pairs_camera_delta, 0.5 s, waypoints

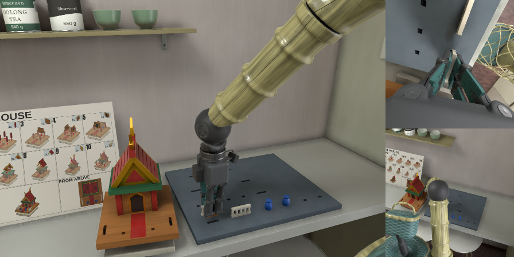R 52 209 761, 2 93 37, 34 34 -88, 7. Camera 535, -2 -93 -36

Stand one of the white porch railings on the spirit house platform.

position x=-55 y=-37 z=-52 rotation rx=-0.3 ry=-17.9 rz=-7.1 grip=-7
